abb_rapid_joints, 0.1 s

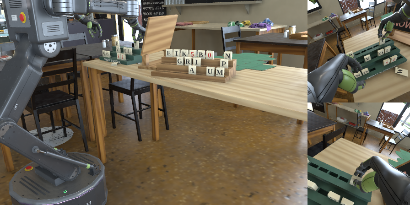R joints 84 20 -92 69 -124 48 -104, 673 -31 910, 9 36 -93, 99 -13 4, 7, tips 15 35 124, 23 57 125, 6 56 125, -10 43 56, -22 42 51. L joints 77 60 -78 107 73 -53 48, 525 192 949, -5 -34 -94, -99 15 0, 30, tips 15 -24 124, 23 -69 125, 6 -70 125, -10 -40 66, -21 -39 60. Torso joints 391. Base. Camera -724 -1369 1127, 72 62 -32, 64 -76 -4
T_ROB_R: MoveAbsJ [83.5,20.1,-91.7,69.2,-124.0,48.5,-103.7], vmax, fine, tool0;
T_ROB_R: g_MoveTo 6.9;
T_ROB_R: Set_thumb [14.6,34.8,123.8];
T_ROB_R: Set_index [23.3,56.9,125.0];
T_ROB_R: Set_middle [6.3,56.4,125.0];
T_ROB_R: Set_ring [-9.7,42.9,55.6];
T_ROB_R: Set_little [-21.9,41.8,50.7];
T_ROB_L: MoveAbsJ [77.3,59.8,-77.8,106.8,73.1,-52.7,47.7], vmax, fine, tool0;
T_ROB_L: g_MoveTo 29.9;
T_ROB_L: Set_thumb [14.7,-24.5,124.4];
T_ROB_L: Set_index [23.4,-69.2,125.1];
T_ROB_L: Set_middle [6.2,-69.5,125.3];
T_ROB_L: Set_ring [-10.1,-40.0,65.9];
T_ROB_L: Set_little [-21.1,-38.9,59.5];
Set_torso [391.3];
Set_base [0.0,0.0,0.0];

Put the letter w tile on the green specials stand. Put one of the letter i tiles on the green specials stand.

T_ROB_R: MoveAbsJ [82.9,20.0,-91.9,68.8,-124.5,47.9,-103.5], vmax, fine, tool0;
T_ROB_R: g_MoveTo 0.0;
T_ROB_R: Set_thumb [16.2,51.9,117.8];
T_ROB_R: Set_index [21.8,49.1,122.1];
T_ROB_R: Set_middle [5.6,47.7,120.7];
T_ROB_R: Set_ring [-9.8,43.1,55.5];
T_ROB_R: Set_little [-21.2,41.0,51.4];
T_ROB_L: Set_thumb [14.8,-24.6,124.4];
T_ROB_L: Set_index [23.4,-69.3,125.1];
T_ROB_L: Set_middle [6.1,-69.0,125.5];
T_ROB_L: Set_ring [-10.2,-39.9,66.0];
T_ROB_L: Set_little [-21.4,-39.1,59.1];
Set_base [0.0,-0.2,0.0];
